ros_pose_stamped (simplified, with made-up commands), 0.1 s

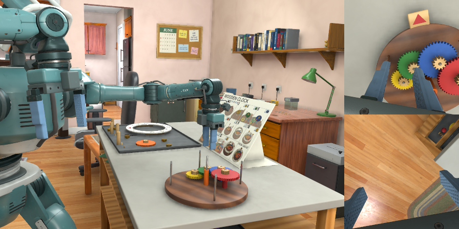R 363 -199 283, 12 0 -99, 0 100 0, 110. L 550 340 130, 1 0 -100, 72 -69 1, 35. Base. Camera 794 -694 424, -35 92 -17, 93 36 3
right_pose: {position: {x: 0.3634, y: -0.1992, z: 0.2828}, orientation: {x: -0.001, y: 0.998, z: 0.002, w: 0.062}}
right_gripper: {position: 0.1100}
left_pose: {position: {x: 0.5498, y: 0.3400, z: 0.1304}, orientation: {x: 0.920, y: 0.391, z: 0.005, w: 0.001}}
left_gripper: {position: 0.0350}
base: {forward: 0.0000, left: 0.0000, turn_left: 0.000}

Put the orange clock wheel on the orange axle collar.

left_pose: {position: {x: 0.5173, y: 0.3790, z: 0.1254}, orientation: {x: 0.917, y: 0.399, z: -0.001, w: 0.000}}
